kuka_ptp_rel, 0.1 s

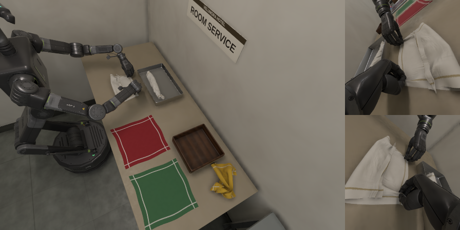R joints 55 21 -50 59 79 -67 -55, 572 -103 813, 1 2 -100, 27 96 2, 0, tips 17 47 119, 20 58 124, 4 58 124, -12 59 122, -28 61 110. L joints 54 17 -39 53 74 -73 -63, 583 111 812, 1 -5 -100, -24 97 -5, 0, tips 16 -51 117, 20 -57 123, 4 -59 122, -12 -60 122, -28 -62 109. Torso joints 308. Base. Camera 354 -1014 1875, 31 47 -82, 89 -45 8

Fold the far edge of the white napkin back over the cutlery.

R: PTP_REL {A1 0.09, A2 -0.16, A3 -0.02, A4 -0.20, A5 -0.03, A6 0.01, A7 -0.02}
R: GRIP(0.1)
R: SET_thumb({thumb_x 0.3, thumb_y 2.1, thumb_z -0.6})
R: SET_index({index_x -0.1, index_y -1.5, index_z -0.3})
R: SET_middle({middle_x 0.0, middle_y -1.0, middle_z -0.1})
L: PTP_REL {A1 0.04, A2 -0.09, A3 -0.02, A4 -0.08, A5 -0.03, A6 0.03, A7 0.02}
L: SET_thumb({thumb_x -0.1, thumb_y -2.3, thumb_z -1.1})
L: SET_index({index_x 0.2, index_y 1.5, index_z -0.3})
L: SET_ring({ring_x 0.0, ring_y 1.1, ring_z 0.0})
L: SET_little({little_x -0.6, little_y 1.5, little_z 0.0})
